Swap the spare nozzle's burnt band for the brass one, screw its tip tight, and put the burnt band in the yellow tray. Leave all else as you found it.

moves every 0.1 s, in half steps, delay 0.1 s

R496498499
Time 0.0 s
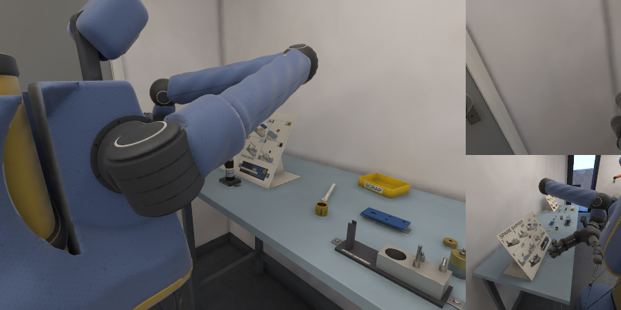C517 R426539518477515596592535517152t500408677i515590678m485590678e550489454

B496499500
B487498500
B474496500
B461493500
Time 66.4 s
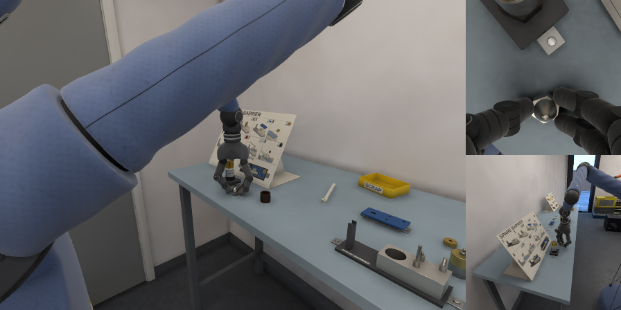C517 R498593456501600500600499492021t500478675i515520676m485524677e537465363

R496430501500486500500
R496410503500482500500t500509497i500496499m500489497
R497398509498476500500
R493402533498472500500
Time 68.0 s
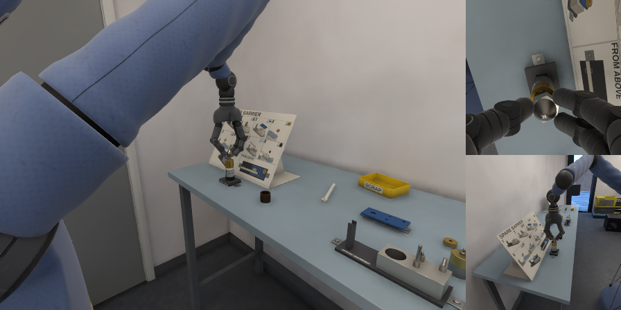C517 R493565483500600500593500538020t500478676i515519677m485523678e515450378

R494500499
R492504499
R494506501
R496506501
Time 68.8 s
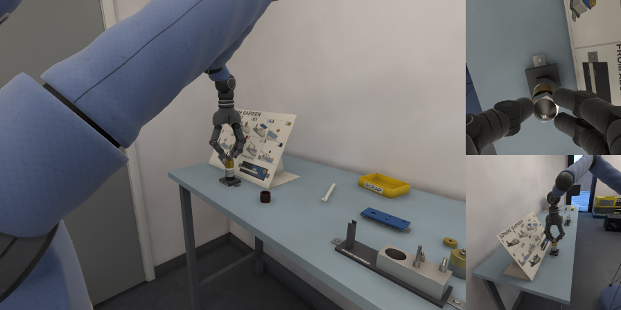C517 R493568484500600500593500538020t500478676i515519677m485523678e516451379

R496498501
hold
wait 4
R496498501500508498500
R496498501500516498500
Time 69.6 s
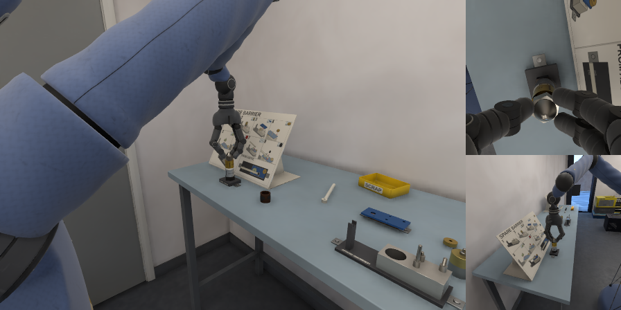C517 R493568484500600500593500537020t500478676i515519676m485523678e516451379

R496498501500526500500
R496498501500536500500
R496498501500552500500
R496498501500570500500
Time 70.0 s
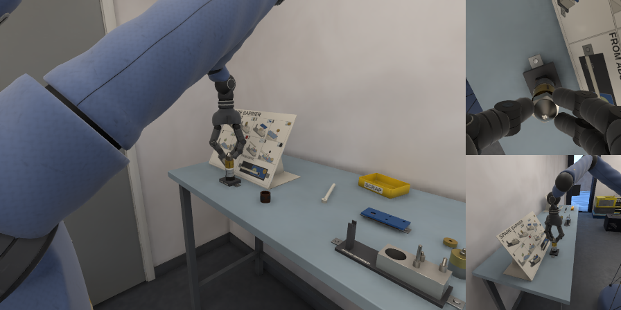C517 R493568484501600500599500515020t500479676i515519677m485524678e518454379

R496498501500586500500
R496498501500598500500
R494498501500600500500
R494500501500600498500e518532509
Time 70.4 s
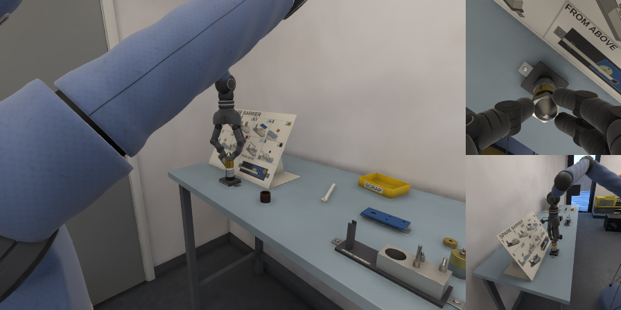C517 R493568484500600500592500460020t500479675i515519677m485524678e522459380

R494500501500600498500
R494500501500598500500
R494500499500598500500
R494500499500600500500
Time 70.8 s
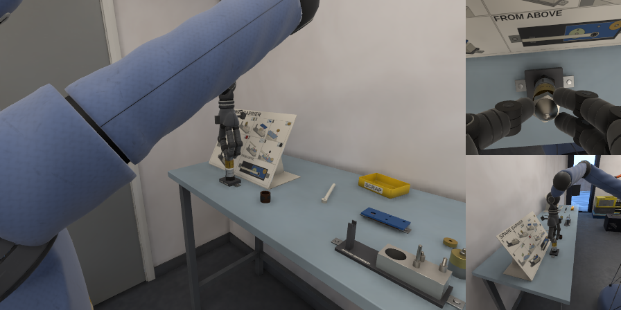C517 R494568484500600500532500405020t500479675i515520677m485524678e527467381

R492500501500596500500e511528508
R492500501500592500500e499504504
R490500502500588500500e492494503
R490500502500588500500e501506504
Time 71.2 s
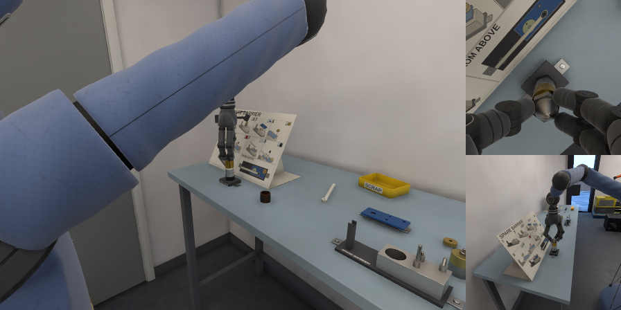C517 R494568484500600500471500404020t500479675i515520677m485524678e528469382

R490500502500588500500e509522507
R490500502500588500500e501504504
R490500503500586500500e496496503
R490500503500586500500t500510497i500498500e503510504
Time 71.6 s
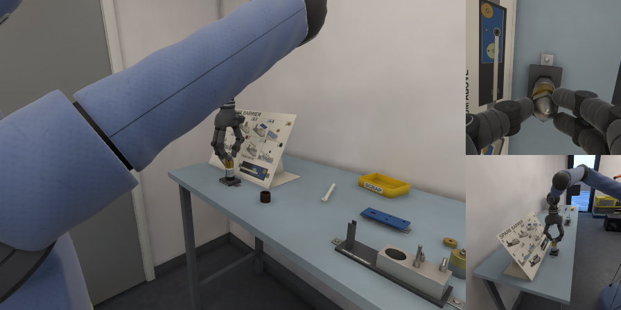C517 R494568483500600500418500442020t500478676i515519677m485523678e528469382

R492500503502586500500e502508502
R492500503502586500500e498498500
R492500503500588500500e503506504
R493500505500586502500e509520507
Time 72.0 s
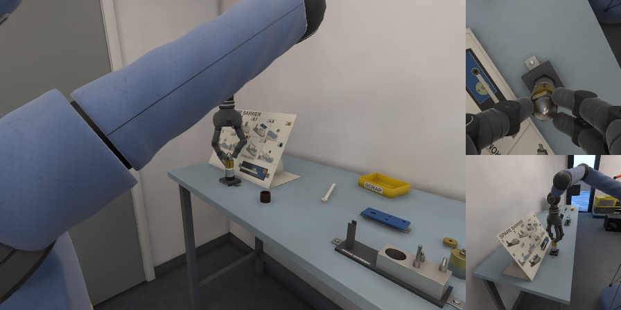C517 R494568483501600500401501510020t500477676i515518677m485522678e528469382

R493502505502588502500e502504502
R493502505502592500500e498498500
R492500503500596500500e505512503
R495502505500594500500e500504502
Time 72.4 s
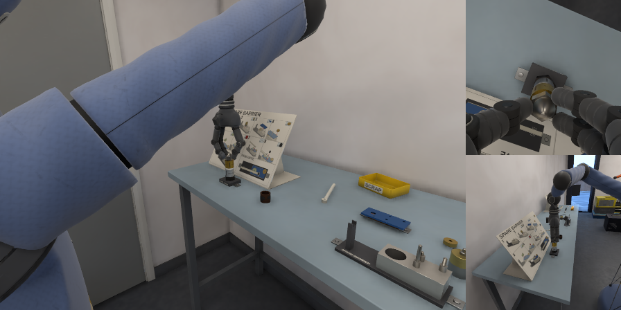C517 R493568483501600500429501570020t500477676i515518677m485521678e528469382

R494502503502592500500e500498498
R494500503502588500500
R494502503502586502500e512522502
R494502503502588500500e500498500
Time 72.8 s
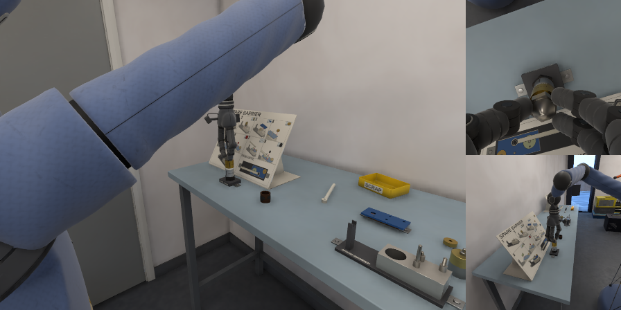C517 R493568483501600499489501599020t500477676i515518677m485521677e528470382

R494502503502580500500e485472496
R494502503502568500500e475458494
R494500501500546500500e479466493
R496500501500522500500
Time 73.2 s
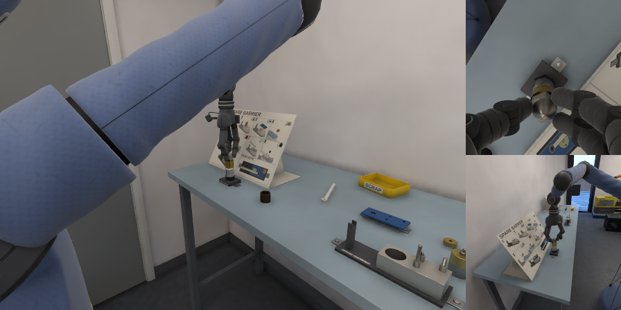C517 R493568483501600500542500591020t500477676i515518677m485522678e524462381

hold
hold
R498498500500500500500
hold
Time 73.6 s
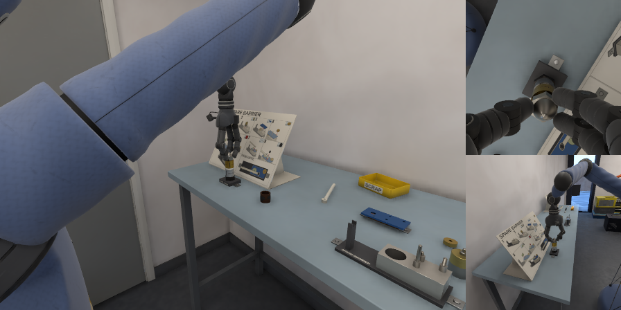C517 R493568483500600499547501588020t500478676i515519677m485522678e524462380

hold
hold
R498498500
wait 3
R496500501500498500500t500510496m500491497e496498503
R496502503502496500500t500504499i500499500m500496499e492490501
R494502503502494500500t500499500i500501500m500501500e488486500
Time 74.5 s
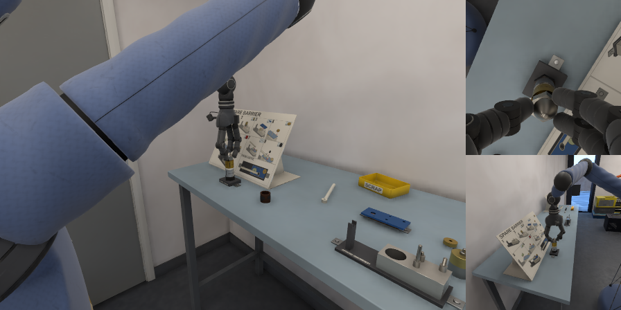C517 R493568483500600499546501589020t500478676i515519677m485522678e523461380

R496502503500494500500t500498500i500502500m500502500e488486500
R496502503500492500500t500497500i500503500m500503500
R498500500500486500500t500497500i500505500m500504500
R498498498500468500500t500494500i500508500m500505500
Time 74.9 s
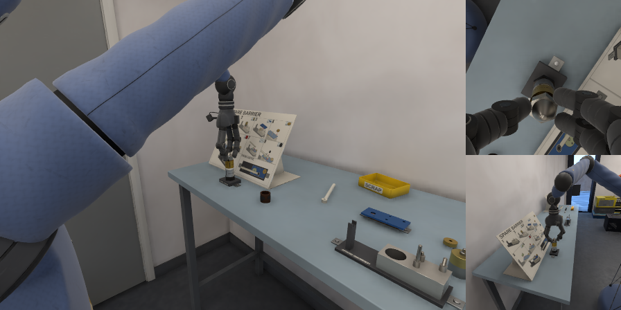C517 R493568484500600500541500591026t500474676i515521677m485525678e521458380

R498498498502448500500t500493500i500508501m500504500
R496498499502426500500t500496500m500503500
R498496498500410500500
R500496500500402500500
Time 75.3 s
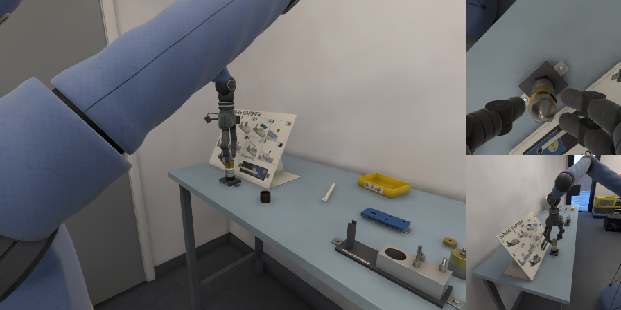C517 R493569483500600500506500600038t500468676i515528678m485529678e520455379

R500498502500400500500i500501500
R500498500500398500500e470472503
R498498500500398500500
R498498500500396500500e464468502
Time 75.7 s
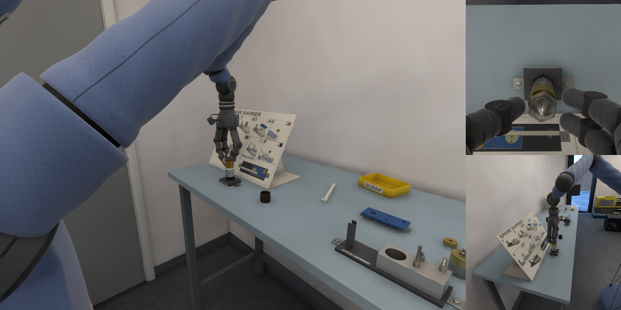C517 R494569483500600500430500571039t500468676i515530678m485530678e512448378

R498498500500396500500
R498496500500394500500
R498498500500394500500e460470504
R498498500500396500500
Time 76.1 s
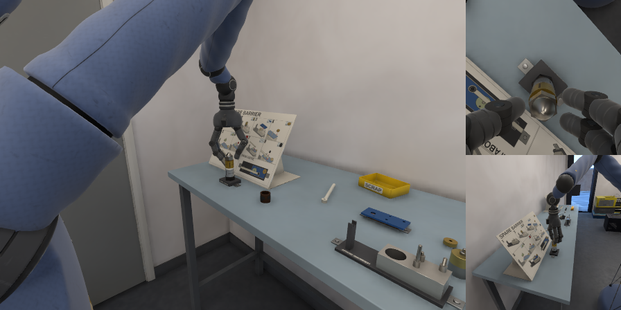C517 R494569484500600499400500500039t500468676i515530678m485530678e504440378

R498498500502396500500
R496498501502394500500e456474505
R498496500500392500500
R496498501500392500500e449476510
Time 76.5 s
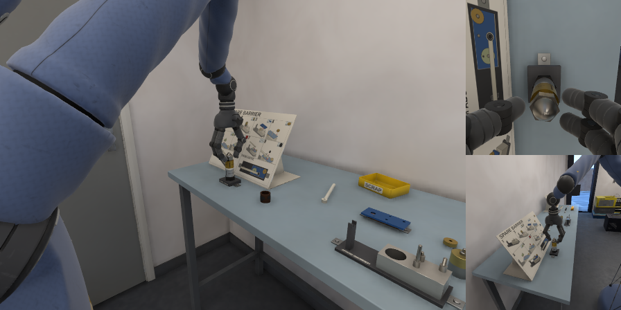C517 R494569484500600500430500429039t500468676i515530678m485530678e494433379

R498498500500392500500
R498498498500390500500
R498498498500390500500e449482510
R498498500500392500500
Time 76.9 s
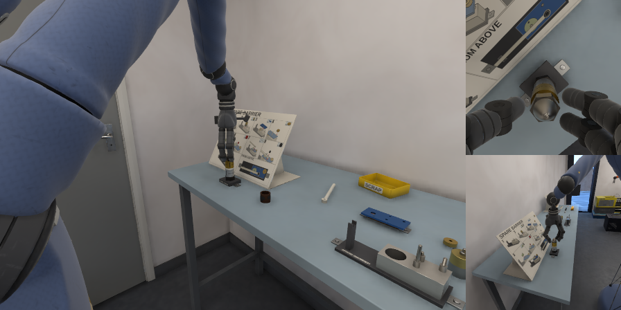C517 R493569484501600500494500400039t500468676i515530678m485530678e485429380

R496496501500398502500
R496498499500400502500
R498498498500402500500e479498507
R498498498500404500500e497502505
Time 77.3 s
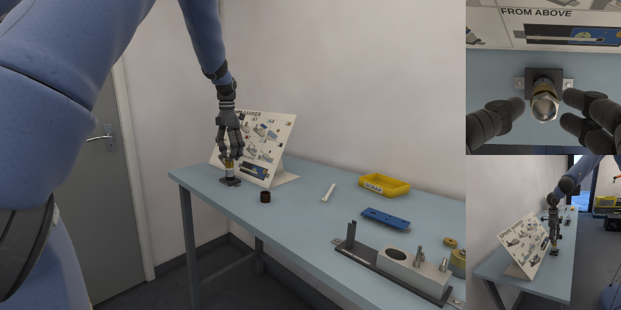C517 R493569484500600500566500425039t500468676i515530678m485530678e474426381

R498498498500412500500e516506502
R498500498500424500500i500499500m500499500e532512499
R498500498500444500500t500504500i500495500m500495500e534514499
R498498500500466500500
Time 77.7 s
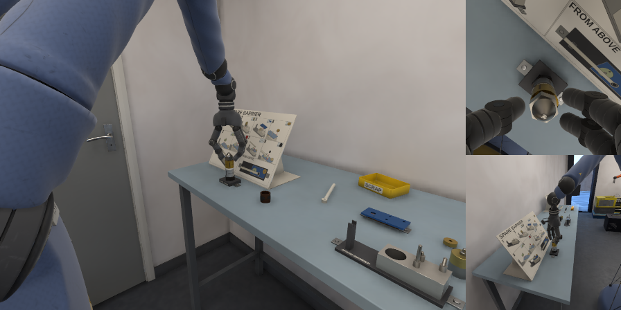C517 R493569483501600500598499480039t500468676i515530678m485530678e476426381

R498496500500482500500t500504500i500495500m500495500e517508503
R496496501500492500500t500504500i500495500m500495500e523512503
Rt500504500i500495500m500495500e523512503
Rt500504500i500495500m500495500e519512503
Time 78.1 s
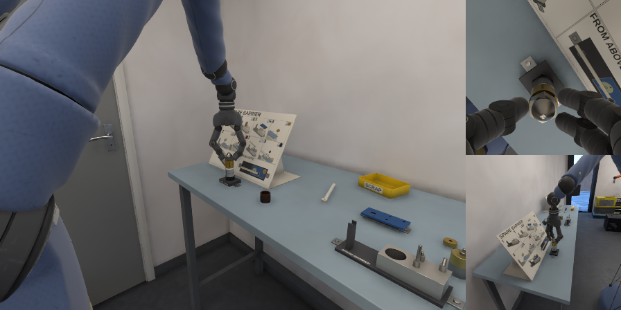C517 R493569483500600500600500498027t500474676i515523678m485523678e481427380

R498498498500502500500t500499500i500495500m500495500e521512503
R496498499500504500500t500501500i500499500m500499500e523514503
R496498501500508500500t500506498i500496498m500496498e523514505
R496500501500512498500t500512496i500492497m500492497e525516504
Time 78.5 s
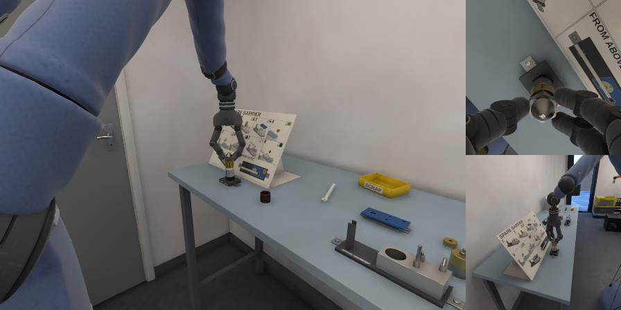C517 R493569483500600500600500497024t500474677i515521679m485521678e484428379

R496500501500522498500t500513496i500491497m500491497e541524504
R496498501500538500500t500509497i500493498m500493498e561536501
R498498500500562500500t500510497i500491497m500492498e567542502
R498498502500588500500t500511496m500492497
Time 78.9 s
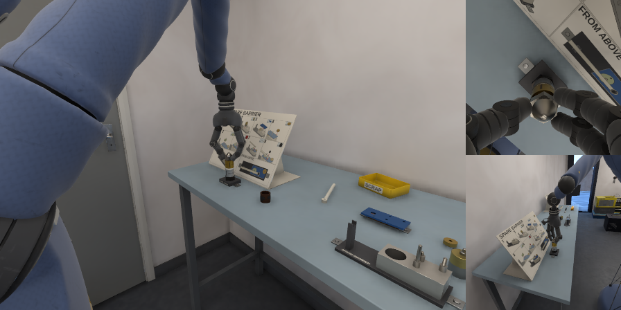C517 R493569483500600500597500474021t500476676i515520678m485520678e496435378

R496500503500602500500t500513496i500490497m500491497
R496500503500604500500t500513495i500489496
R498500502500606498500
R498500502500606498500e536538509
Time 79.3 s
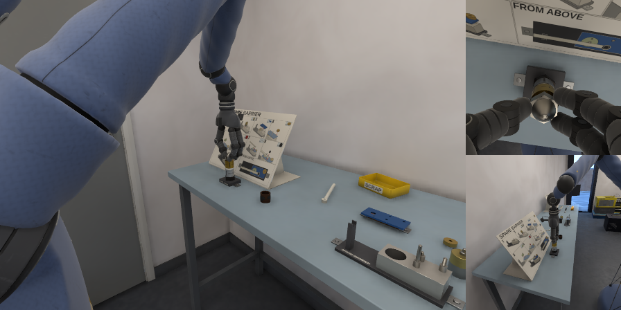C517 R493569483500600500561500421020t500477676i515520678m485520678e505441378

R498500502500608500500
R498500502500606500500e534538509
R498500502500604500500
R498500500500602500500
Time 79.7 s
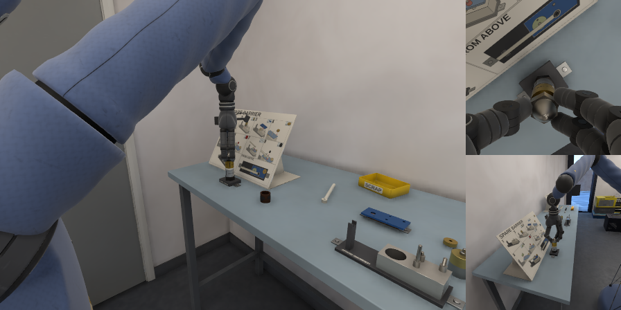C517 R494569484500600500486500401020t500477676i515520678m485520678e513448378

R498500500500600500500e528536508
R498500500500592498500e511520508
R498500500500588498500
R498500500500590500500e517528507
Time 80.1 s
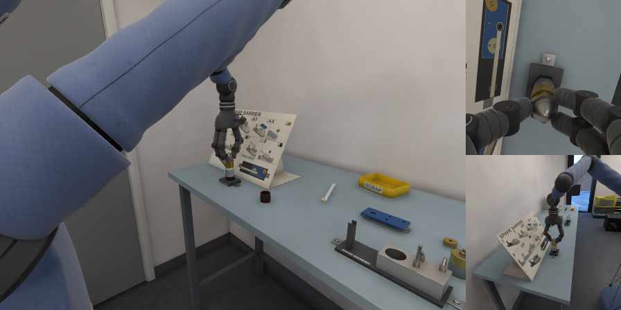C517 R494569483500600500423500436020t500477676i515520678m485520678e518454379

R498500500500596500500
R498500500500600498500
R496500501500602498500e522534509
R496500501500602498500
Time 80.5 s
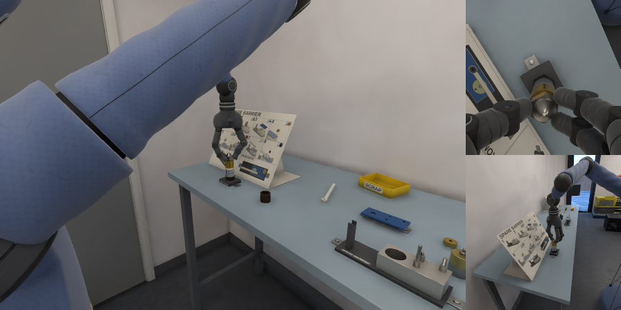C517 R494569483500600500401500511020t500477676i515520678m485520678e524462380

R496500501500600500500e517532507
R496500501500600500500
R496500501500600498500
R496500501500596498500e513528508
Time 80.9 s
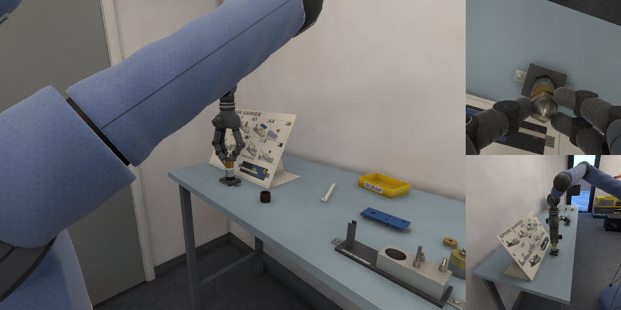C517 R494569483500600500428500569020t500477676i515520678m485519678e527467380

R496500501500592500500
R496500501500590500500e499502504
R496500501500590500500e492492503
R494500499500586498500
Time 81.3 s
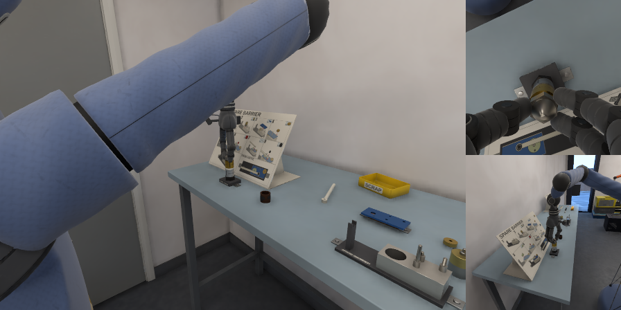C517 R494569483500600500490500599020t500477676i515520677m485519677e529470381

R496500501500578500500e492492501
R496500501500566500500e475462498
R496498499500540498500e477464497
R496498501500516500500
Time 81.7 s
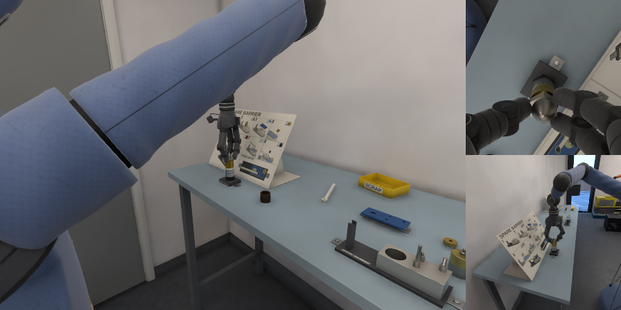C517 R494569483500600500546500589020t500477676i515520677m485519677e527466381

hold
hold
R496498499500496500500t500508497i500494498m500495498e492492501
R496498499500494500500t500501500i500499500m500499500e486484502
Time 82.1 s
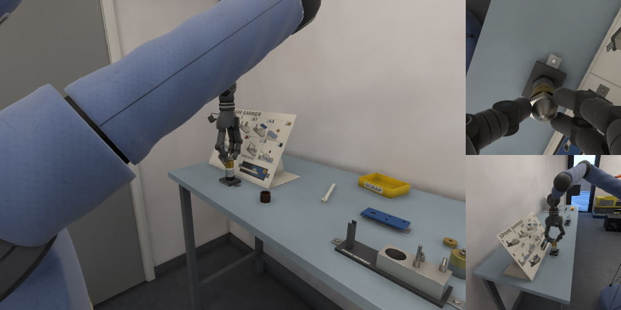C517 R494569483500600500553500585020t500477676i515520677m485519677e526464380

Rt500499500i500501500m500501500e486482500
R496500501500494500500t500497500i500502500m500502500
R496500501500490500500t500496500i500503500m500504500e492492501
R496498501500484500500t500494500i500507500m500509500
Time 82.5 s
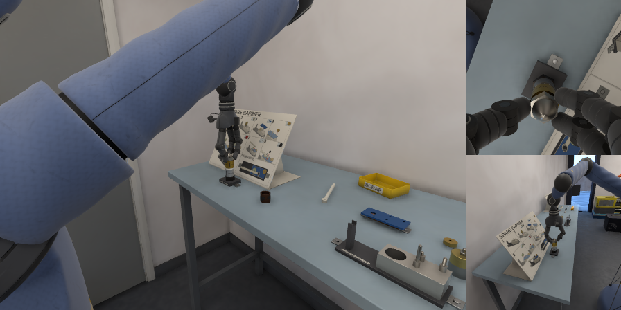C517 R493569483500600500550500587024t500475676i515522678m485521678e523460380

R498498498500468500500i500508500m500510500
R498498498500450500500i500506500m500507500
R498498500500428500500m500503500e482478501
R498496500500410500500
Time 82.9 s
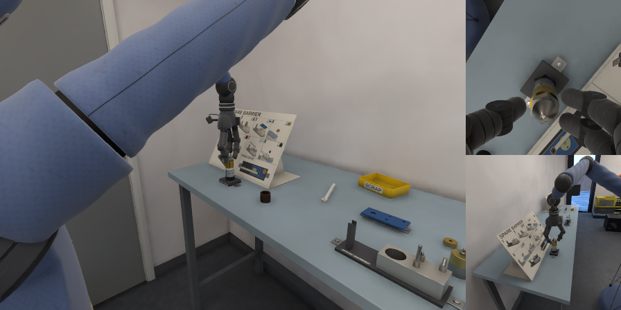C517 R493570483500600500522500598038t500469676i515530678m485531678e520456379

R498496500500408500500m500499500e486486500
R500498500500414500500
R502498500500414500500
R498496500500406500500e474472500
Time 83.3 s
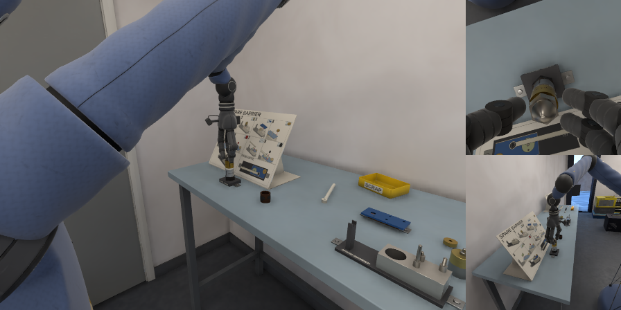C517 R494570483500600500463500593039t500469676i515530678m485530678e517453379

R498496500500400500500
R496496501500396500500e466468501
R498498500500396500500
R498496502500396500500e462470502
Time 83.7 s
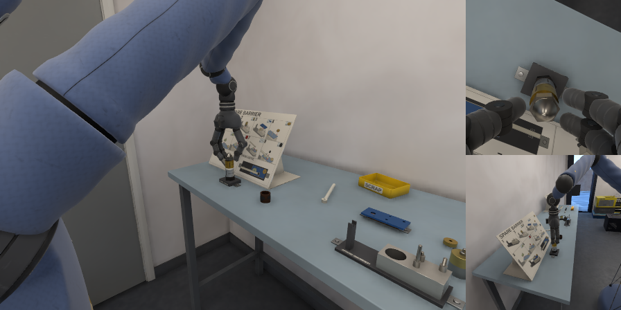C517 R494570483500600500410500544038t500469676i515530678m485530678e511446378

R498498502500396500500
R498496500500398500500e458470502
R496496501500396500500
R496496501500396500500
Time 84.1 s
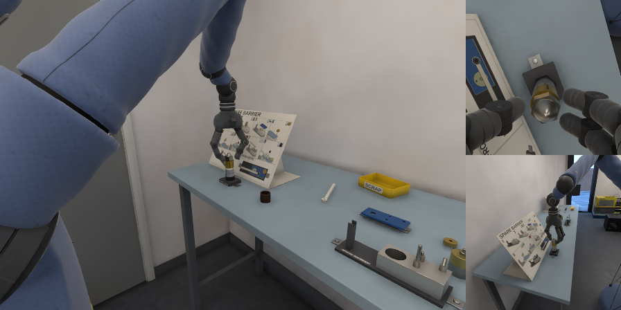C517 R494569483500600499408500460038t500469676i515530678m485530678e499437379

R498496500500396500500e456474505
R498498500500396500500
R496496501500396500500e453476507
R496498499500398502500
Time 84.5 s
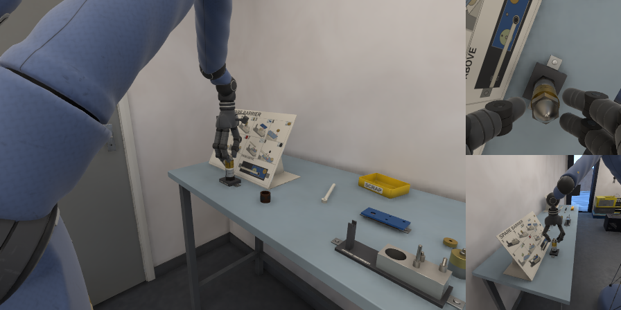C517 R494569484501600499463500407038t500469676i515530678m485530678e489431380

R498496498500396502500e453482507
R498498500500396500500
R496496501500400500500
R496496501500404500500
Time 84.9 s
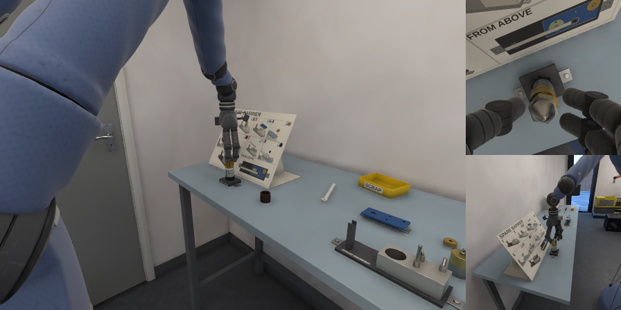C517 R493569484501600499539499408038t500469676i515530678m485530678e477427381

R498496498500406502500e475494508
R496498499500406502500e495500505
R498498498500408500500e508504501
R498498498500418500500e522508499
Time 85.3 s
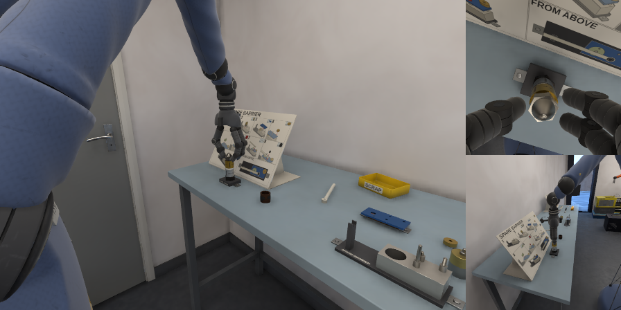C517 R493569484500600500586499448038t500469676i515530678m485530678e473425382

R498498498500432500500t500503500i500496500m500497500e534512497
R498498500500452500500m500496500e530512499
R496498501500472500500t500504500i500496500m500496500
R496498501500486500500t500503500i500496500m500496500e515508504
